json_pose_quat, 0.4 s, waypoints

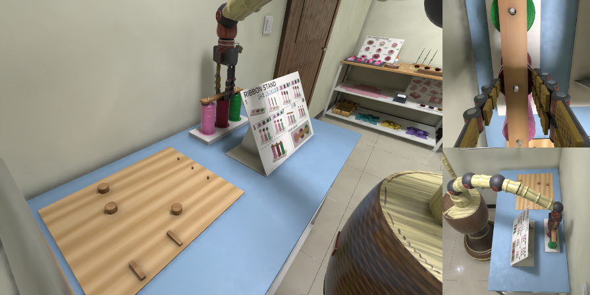R 764 -327 959, 0 0 -100, -99 11 0, 46. Base. Camera 288 416 1262, 44 -70 -55, -83 -56 5
{"arm": {"position": [0.764, -0.327, 0.959], "rotation": [0.000, 0.666, -0.746, -0.003], "gripper": 0.046}, "base": [0.000, 0.000, 0.000]}

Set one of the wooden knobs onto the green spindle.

{"arm": {"position": [0.761, -0.319, 0.985], "rotation": [0.001, 0.664, -0.747, -0.001]}, "base": [0.000, 0.001, 0.000]}
